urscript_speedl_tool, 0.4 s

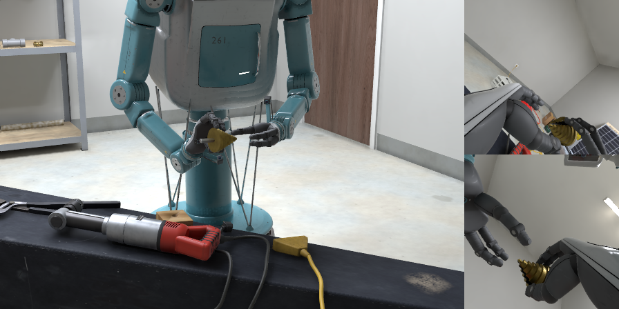R -32 413 1638, 45 0 -89, 0 -100 0, 43, tips 16 16 125, 22 69 125, 4 79 126. L 34 417 1673, -84 -4 -53, -53 0 85, 70, tips 15 -5 125, 21 -91 126, 4 -91 125. Camera 1101, 0 27 96, 100 0 0

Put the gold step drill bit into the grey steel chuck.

speedl(in_tool([0.000, 0.000, 0.000, 0.00, 0.00, 0.00]), a=5) # right
rq_move(180) # right
set_thumb([0.000, 0.000, 0.000]) # right
set_index([0.000, 0.000, 0.000]) # right
set_middle([0.000, 0.000, 0.000]) # right
speedl(in_tool([-0.009, 0.001, 0.122, 0.03, 0.03, 0.00]), a=5) # left
rq_move(53) # left
set_thumb([0.000, 0.000, 0.000]) # left
set_index([0.000, 0.000, 0.000]) # left
set_middle([0.000, 0.000, 0.000]) # left
